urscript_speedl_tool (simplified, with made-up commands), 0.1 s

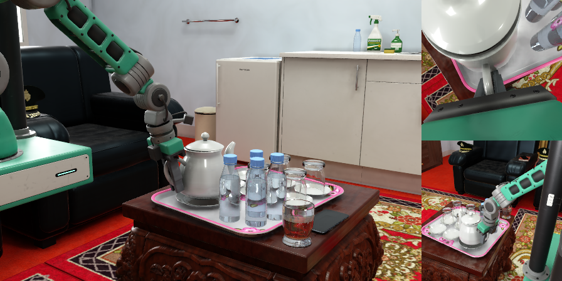R -92 393 1189, 22 96 15, 58 0 -81, 12. Camera 455, 0 22 98, 100 0 0

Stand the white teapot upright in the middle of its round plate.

speedl(in_tool([-0.015, 0.006, 0.049, 0.01, 0.02, -0.01]), a=5)
rq_move(255)
